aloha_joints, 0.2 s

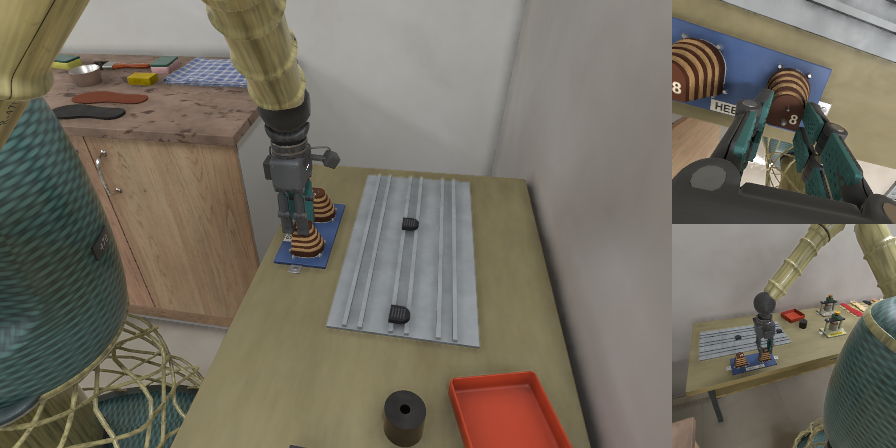R joints 138 3 50 121 -52 -44 101, 509 124 75, 1 0 -100, -29 -96 0, 34. Torso joints 527. Base. Camera 535 -573 591, 5 79 -61, 99 -10 -4
[2.403, 0.044, 0.879, 2.107, -0.908, -0.764, 1.754, 0.30, 0.527, 0.000, 0.000, 0.000]

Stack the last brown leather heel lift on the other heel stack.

[2.402, 0.043, 0.878, 2.107, -0.909, -0.762, 1.754, 0.40, 0.527, 0.000, 0.000, 0.000]
